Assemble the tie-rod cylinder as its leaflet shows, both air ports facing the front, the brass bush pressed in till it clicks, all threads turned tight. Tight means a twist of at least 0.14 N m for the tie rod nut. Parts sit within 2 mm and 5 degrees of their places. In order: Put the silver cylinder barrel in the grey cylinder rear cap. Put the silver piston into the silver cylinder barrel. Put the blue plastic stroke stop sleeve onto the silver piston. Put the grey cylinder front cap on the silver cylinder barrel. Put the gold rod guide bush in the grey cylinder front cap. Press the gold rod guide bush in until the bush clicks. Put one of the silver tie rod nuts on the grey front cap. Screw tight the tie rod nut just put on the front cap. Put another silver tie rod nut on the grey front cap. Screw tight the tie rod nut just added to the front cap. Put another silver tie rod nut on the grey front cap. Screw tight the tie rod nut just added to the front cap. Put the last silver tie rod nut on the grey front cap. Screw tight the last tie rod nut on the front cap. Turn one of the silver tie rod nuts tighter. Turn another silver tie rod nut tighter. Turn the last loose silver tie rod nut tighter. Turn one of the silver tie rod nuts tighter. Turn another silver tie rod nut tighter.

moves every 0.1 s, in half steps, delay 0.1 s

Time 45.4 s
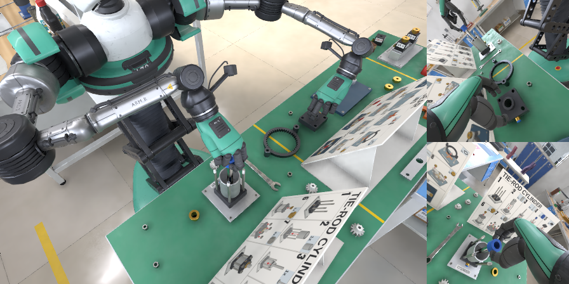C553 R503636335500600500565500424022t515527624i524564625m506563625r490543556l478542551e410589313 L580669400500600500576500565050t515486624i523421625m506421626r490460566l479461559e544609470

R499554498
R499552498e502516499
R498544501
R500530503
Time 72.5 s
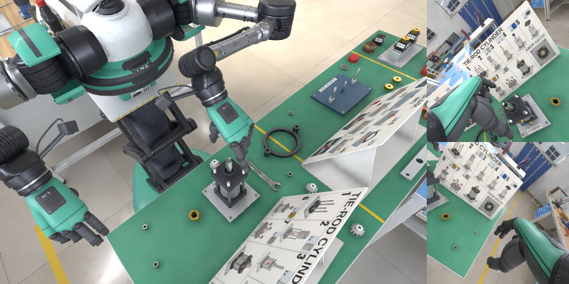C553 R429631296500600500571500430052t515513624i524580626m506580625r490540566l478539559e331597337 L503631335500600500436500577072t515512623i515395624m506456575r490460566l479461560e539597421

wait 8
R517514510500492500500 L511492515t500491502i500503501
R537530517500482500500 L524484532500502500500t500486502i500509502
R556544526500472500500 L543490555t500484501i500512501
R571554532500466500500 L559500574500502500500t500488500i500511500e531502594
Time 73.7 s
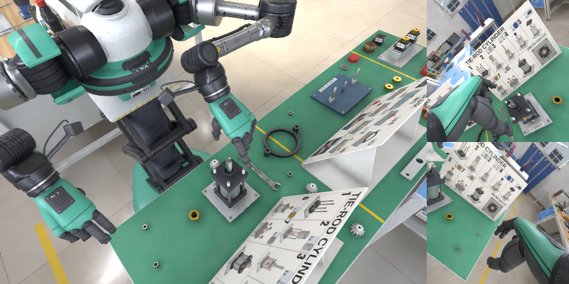C553 R435635298500600500577500436052t515513624i524580626m506580625r490540566l478539559e334597333 L506629340500600499436501577058t515503625i515402626m506456575r490460566l479461560e542597429

R577560538500462500500 L566506583500504500500t500490500e527502612
R579562537499460498500 L565504586t500488500i500507499
R577564538499460498500 L564504584503504500500t500486500i500511500
R577566538500462500500e569504452 L563506583t500489500i500512500
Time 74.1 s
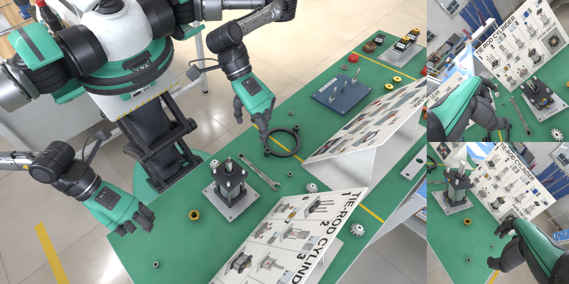C553 R451649306500600500592500461052t515513624i524580626m506580625r490540566l478539559e346598323 L520630357500600499438501578039t515488625i515413625m506456575r490460566l479461560e546598454

R579564537502462499500e574508456 L563506583500502500500t500497500i500512500
R576560533500462497500e572514462 L564506584500504500500t500499500i500505500
R563556528499468498500 L562504581t500499500i500505500
R544552520499476498500 L559506578501502502500t500497500
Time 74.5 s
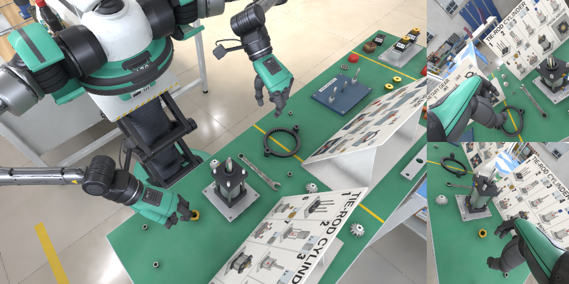C553 R469664314499600500600501491052t515513624i524580626m506580625r490540566l478539559e362601315 L536632377500600499440501580026t515481625i515425625m506456574r490460566l479461560e542598479

R523542511 L557504575501502502500t501493499i501509499m500500499r500500499l500500499
R505530504 L554504570502504499500t500499500i500501500m499500500r500499500l500500499
R500516500499500498500 L546502563r500500501l500500499
R500504500 L540502555500502500500t499502500r500500501l500500501
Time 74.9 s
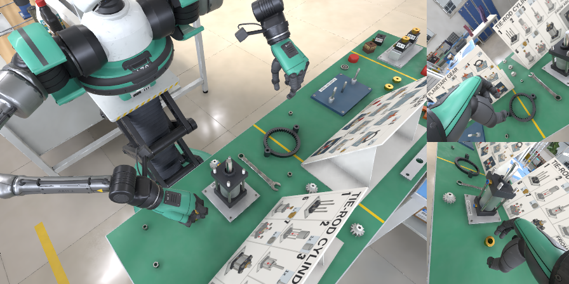C553 R472671316500600500600500496052t515513624i524580626m506580625r490540566l478539559e366603313 L547632393500600500442500582021t515478624i515429625m506456574r490460566l479461559e532595497

L532502541l500500501
L522502526m501500500
L509502513
hold
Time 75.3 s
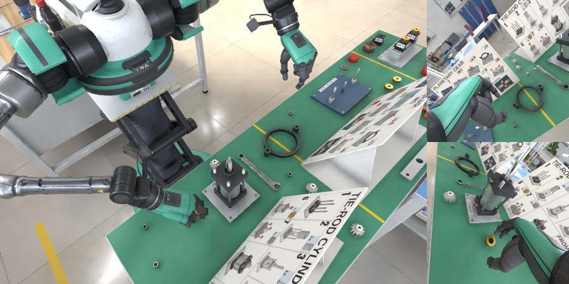C553 R473671316500600500600500496052t515513624i524580626m506580625r490540566l478539559e365603313 L552633399500600499442501582022t515479624i515428625m506456574r490460566l479461560e527594503

hold
hold
L500498500
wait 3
R511506505t500505500i500495500m501495500
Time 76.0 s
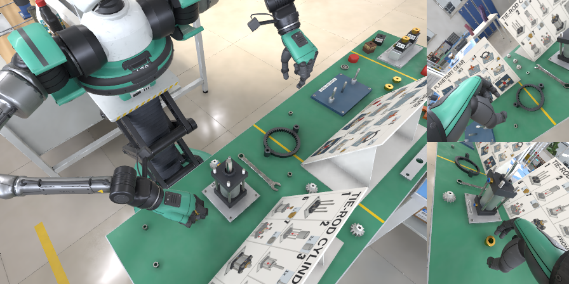C553 R472671316500600500600500496052t515513624i524580626m506580625r490540566l478539559e365603313 L552633399500600500442500582022t515479624i515428625m507456574r490460566l479461560e527594503

R520514510
R520522510t500505500i500494500
R512526506t500504500i500494500m500495500
R505522504t500504500i500494500
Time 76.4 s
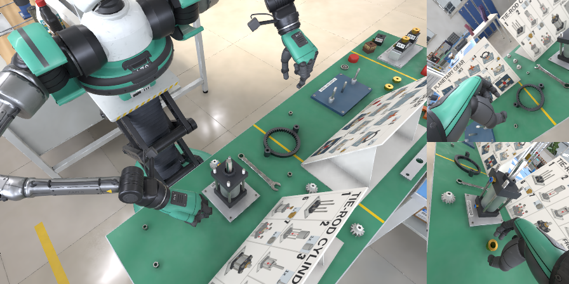C553 R476675317500600500600500496041t515518624i524574626m507574625r490540566l478539559e370605312 L552633399500600500442500582022t515479624i515428625m507456574r490460566l479461560e527594503

R500518500t500504500i500494500m500495500
Rt500504500i500494500m500495500
Rt500504500i500494500
Rt500504500i500493500m500495500
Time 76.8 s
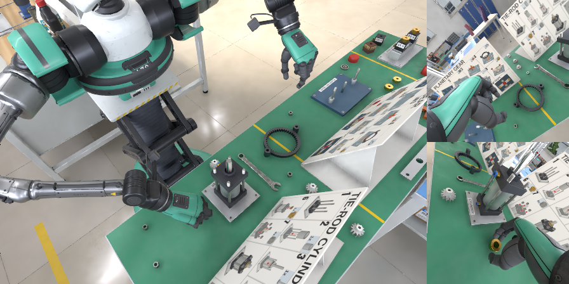C553 R476677317500600500600500496029t515523624i524565626m507568625r490540566l478539559e370606312 L552633399500600500442500582022t515479624i515428625m507456574r490460566l479461560e527594503

R500500500t500505500i499493499m500495500
Rt500505500i499493499
Rt499500500i499499499m500495500
Rt500506498i499496499m500499499
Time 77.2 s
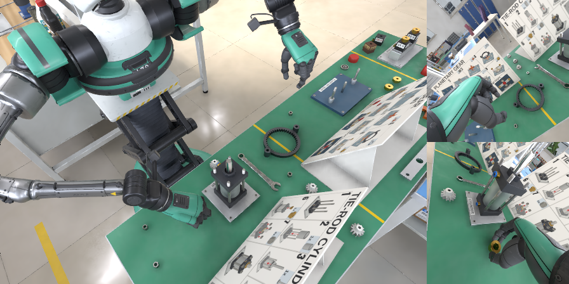C553 R476677317500600500600500496024t515524625i524562626m507564625r490540566l478539559e370606312 L552633399500600500442500582022t515479624i515428625m507456574r490460566l479461560e527594503

Rt501515496i499493498m499495498r500501498l501500498
Rt502522494i499490497m499494497r500500497
Rt501516496i499491497l501500497
Rr500500497
